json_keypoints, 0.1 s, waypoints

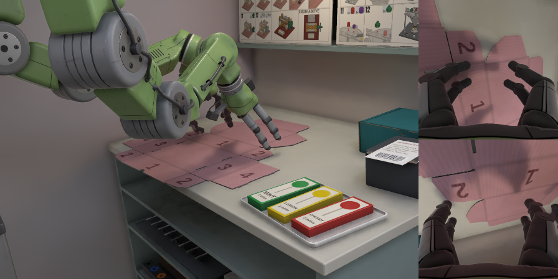R 572 129 935, 47 22 -85, -4 97 23, 126, tips 19 -74 147, 18 73 147, -18 73 147, -18 -73 147. L 566 327 930, 35 29 -89, 94 -10 33, 65, tips 18 43 145, 18 -38 140, -18 -40 142, -18 38 140. Base. Camera -109 -805 1273, 49 82 -29, 84 -53 -12
{"right": {"points": [515.4, 102.2, 1037.6, 575.2, 57.8, 918.4, 569.5, 199.8, 952.2], "thumb": [18.6, -73.5, 146.8], "index": [18.4, 73.4, 146.6], "middle": [-18.4, 73.4, 146.5], "ring": [-18.4, -73.4, 146.5]}, "left": {"points": [524.1, 291.6, 1036.9, 606.1, 322.4, 944.4, 526.1, 331.2, 915.8], "thumb": [18.4, 43.1, 145.4], "index": [18.4, -38.3, 140.0], "middle": [-18.4, -40.0, 142.4], "ring": [-18.4, 38.3, 140.0]}, "base": [0.0, 0.0, 0.000]}

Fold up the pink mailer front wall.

{"right": {"points": [511.0, 86.3, 1042.1, 560.0, 42.1, 918.1, 555.3, 184.2, 951.6], "thumb": [18.4, -74.5, 146.8], "index": [18.4, 74.3, 146.7], "middle": [-18.4, 74.3, 146.7], "ring": [-18.4, -74.3, 146.7]}, "left": {"points": [483.2, 274.1, 1033.2, 560.2, 303.4, 937.9, 488.5, 309.7, 912.5], "thumb": [18.4, 38.1, 138.4], "index": [18.4, -34.3, 133.0], "middle": [-18.4, -35.0, 134.4], "ring": [-18.4, 34.3, 133.0]}, "base": [-0.4, -0.2, 0.000]}
